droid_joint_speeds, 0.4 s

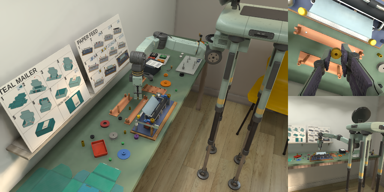R joints -13 101 -83 85 -79 98 -103, 540 468 921, 0 0 -100, -38 93 0, 22. Torso joints 619. Base. Camera -6 1540 1826, 34 -72 -61, -90 -43 0

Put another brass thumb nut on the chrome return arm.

[-0.74, 0.05, -0.03, -0.83, -0.07, 0.12, -1.33, 0.88, 0.000, 0.000, 0.000, 0.000]
